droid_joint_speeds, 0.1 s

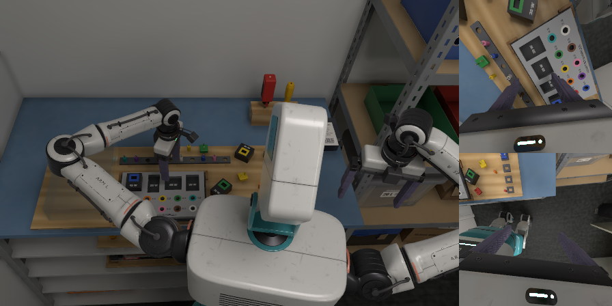R joints 153 57 -98 119 -36 112 -110, 240 -240 1213, 0 0 -100, 0 -100 0, 128. L joints 118 65 -118 112 99 -84 126, 415 327 950, 0 1 -100, -99 12 0, 86. Torso joints 357. Base. Camera -352 70 2030, 62 5 -78, 16 -98 7

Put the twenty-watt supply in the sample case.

[-0.01, 0.01, 0.00, 0.01, -0.01, 0.00, -0.01, 0.00, -0.19, -0.81, 0.09, -0.33, 0.14, 0.22, -0.24, 0.33, 0.003, 0.000, 0.000, 0.00]
